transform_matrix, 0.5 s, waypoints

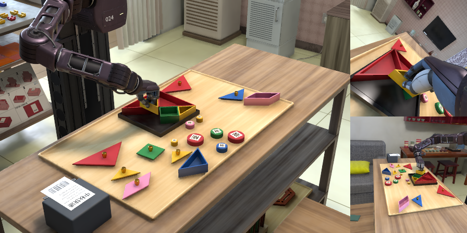R 447 -199 72, 2 21 -98, 2 98 21, 0, tips 13 35 103, 19 44 105, 5 44 105, -9 36 47, -18 35 43. Base. Camera 1380 -1233 838, -54 67 -51, 79 62 -1
matrix: -1.000 0.019 0.021 0.447 0.023 0.977 0.211 -0.199 -0.016 0.211 -0.977 0.072; gripper: 0.000; thumb: 0.013 0.035 0.103; index: 0.019 0.044 0.105; middle: 0.005 0.044 0.105; ring: -0.009 0.036 0.047; little: -0.018 0.035 0.043
base: 0.000 0.000 0.000

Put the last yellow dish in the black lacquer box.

matrix: -1.000 0.011 0.024 0.448 0.015 0.983 0.182 -0.198 -0.022 0.183 -0.983 0.046; thumb: 0.018 0.069 0.080; index: 0.015 0.026 0.094; middle: 0.003 0.025 0.093; ring: -0.009 0.035 0.047; little: -0.018 0.034 0.044
